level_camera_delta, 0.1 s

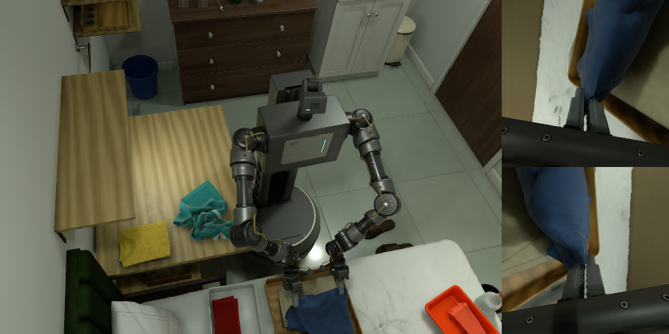R 288 1802 504, 17 67 -72, 26 -74 -62, 5. L 500 1802 563, 16 67 -73, -18 74 64, 6. Base. Camera 2429, 4 82 56, 100 -5 0

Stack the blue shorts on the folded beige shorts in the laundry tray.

R493533528500502505495 L492533528500502504498 B500500500
